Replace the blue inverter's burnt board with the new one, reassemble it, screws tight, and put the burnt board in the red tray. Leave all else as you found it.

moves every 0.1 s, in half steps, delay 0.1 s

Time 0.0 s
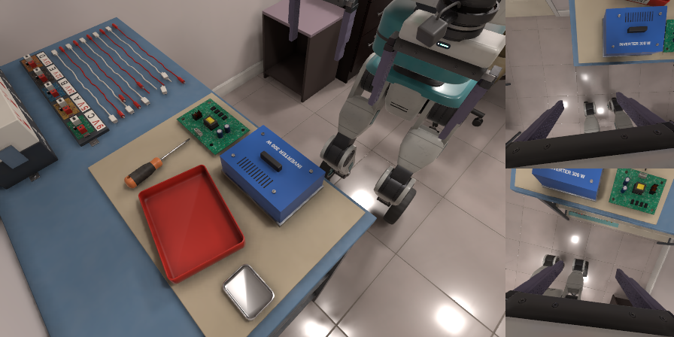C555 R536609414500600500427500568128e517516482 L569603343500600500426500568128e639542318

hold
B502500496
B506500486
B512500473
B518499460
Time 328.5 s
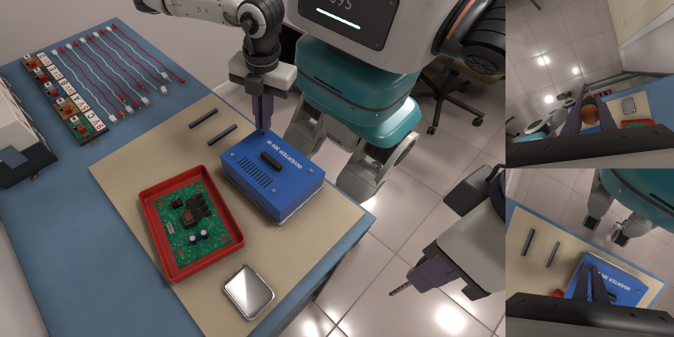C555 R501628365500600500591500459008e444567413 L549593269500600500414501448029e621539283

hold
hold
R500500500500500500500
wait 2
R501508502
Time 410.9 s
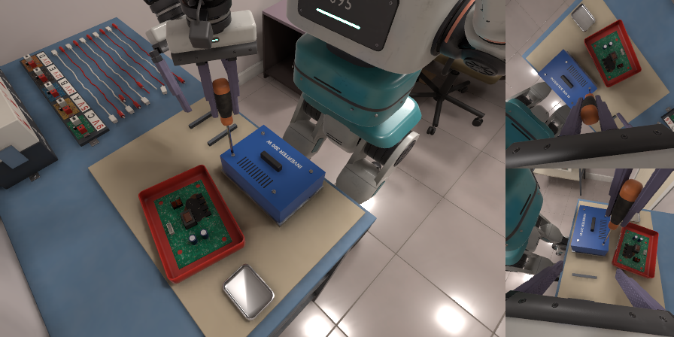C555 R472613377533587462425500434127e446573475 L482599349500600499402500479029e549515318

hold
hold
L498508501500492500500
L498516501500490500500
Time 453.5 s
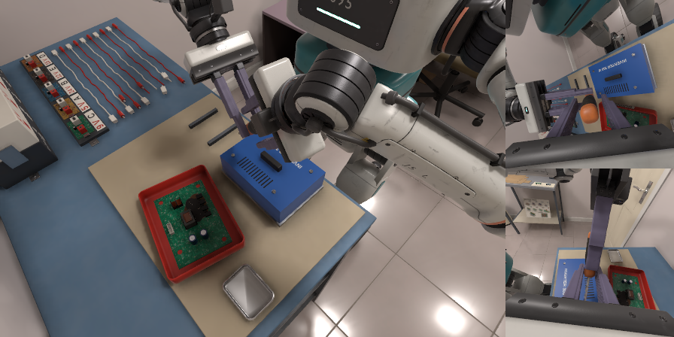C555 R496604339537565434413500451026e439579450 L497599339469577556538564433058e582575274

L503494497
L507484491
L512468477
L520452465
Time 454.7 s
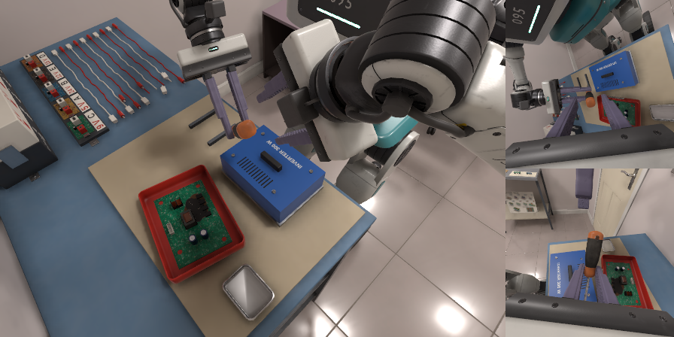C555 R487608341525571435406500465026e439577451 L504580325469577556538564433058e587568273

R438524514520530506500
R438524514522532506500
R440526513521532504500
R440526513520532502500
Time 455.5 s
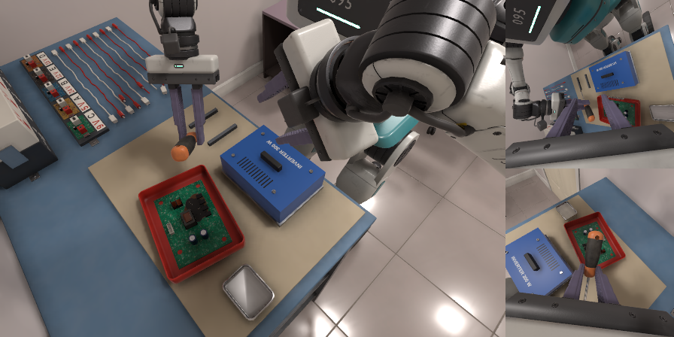C555 R460619347495590457401501513026e438572446 L504580325469577556538564433058e587568273

R444526516521532498500
R444526516520532496500
R444526516519530494500
R446528517518530492500e500496480
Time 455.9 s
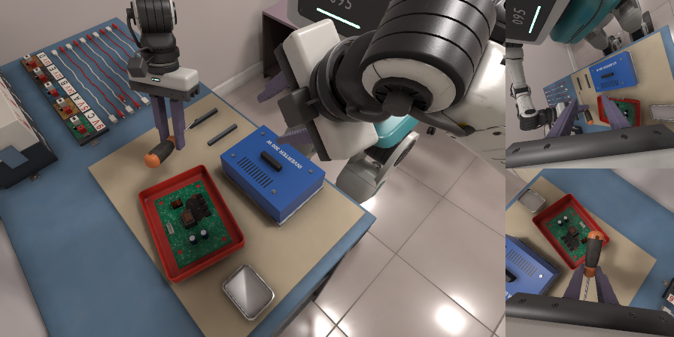C555 R448625351490596473407500537026e438572442 L504580325469577556538564433058e587568273

R448530516518532492500e500496480
R447532514518532490500
R451536513516528491500
R454544514514526492500
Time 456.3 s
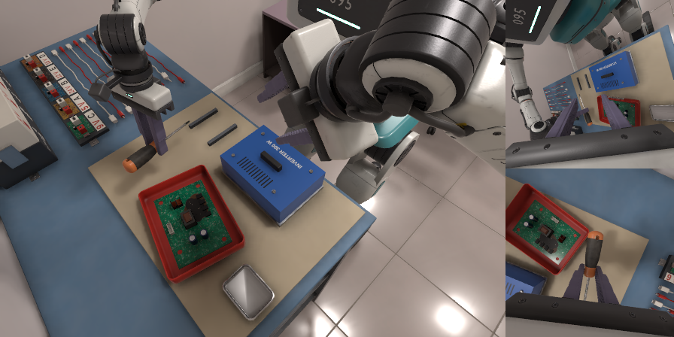C555 R436632354493599489418500558026e438572437 L504580325469577556538564433058e587568273

R467550510510520493500
R486554504
R498552501
R501544502 L500500500
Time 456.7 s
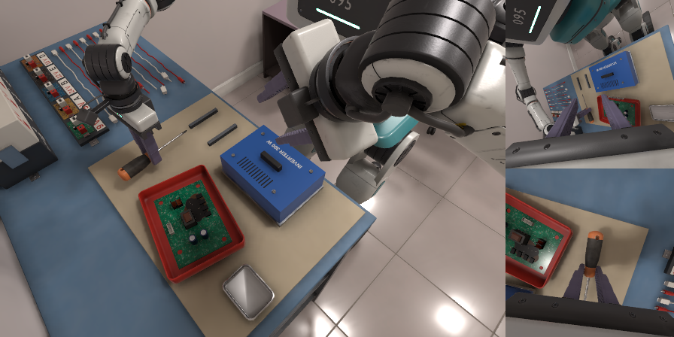C555 R430644356496600496425500567026e439576433 L504580325469577556538564433058e587568273

R500532500
R500522500
R502514499
hold
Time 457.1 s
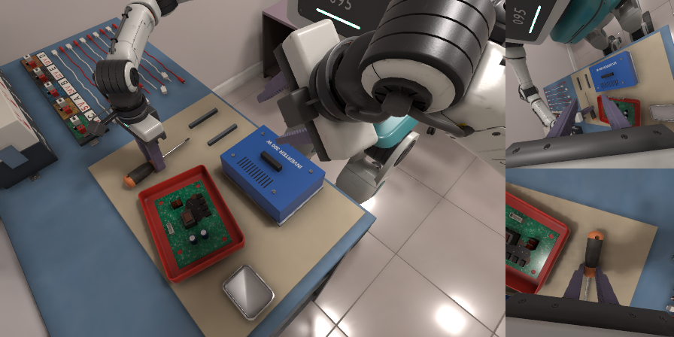C555 R430651356496600496425500567026e439580434 L504580325469577556538564433058e587568273

R500500500500500500515
hold
hold
R500500500
hold
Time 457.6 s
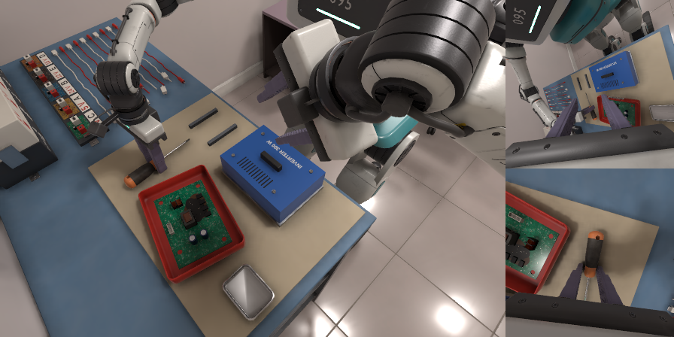C555 R430651356496600496425500567041e439580434 L504580325469577556538564433058e587568273

hold
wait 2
R500484500
R500464500
R500438500e496466500
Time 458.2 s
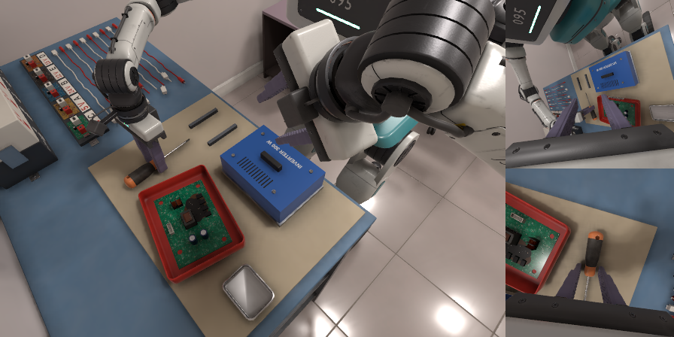C555 R430648356496600496425500567041e439580434 L504580325469577556538564433058e587568273

R500420500
R500412500
R500418500
R500438500
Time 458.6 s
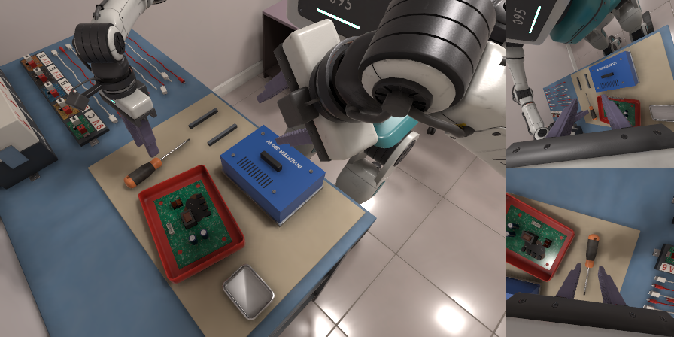C555 R430633356496600496425500567041e439572434 L504580325469577556538564433058e587568273

R500460500
R499480498
hold
hold
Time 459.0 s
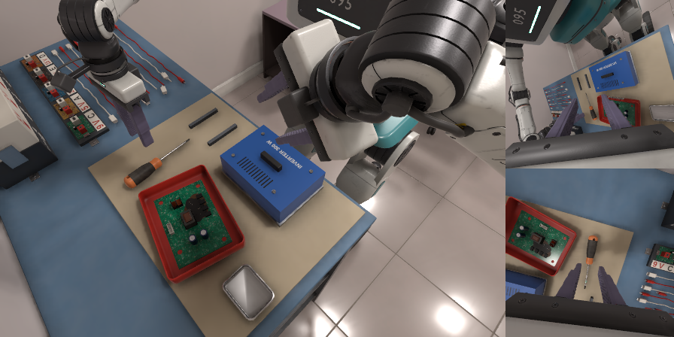C555 R430623356496600496425500567041e439568433 L504580325469577556538564433058e587568273

hold
hold
hold
hold
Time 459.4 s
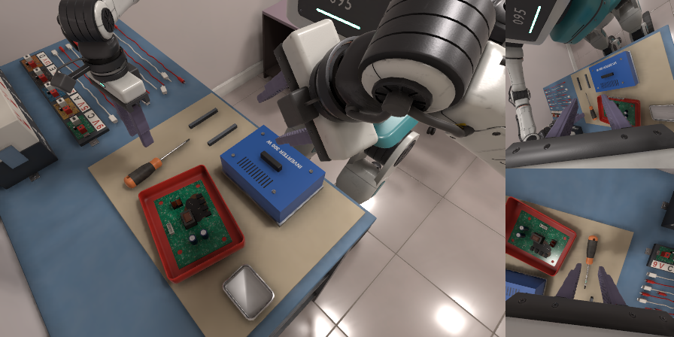C555 R430623356496600496425500567041e439568433 L504580325469577556538564433058e587568273

hold
hold
hold
hold
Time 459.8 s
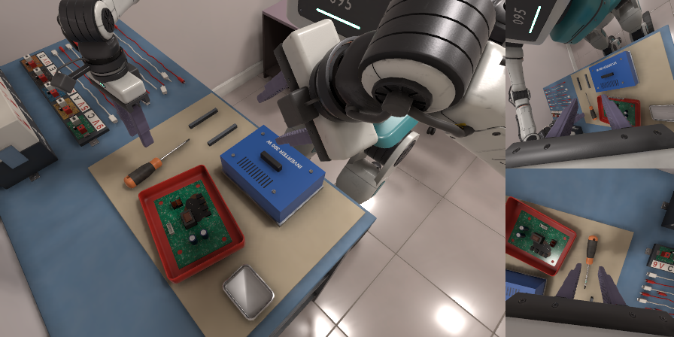C555 R430623356496600496425500567041e439568433 L504580325469577556538564433058e587568273

done
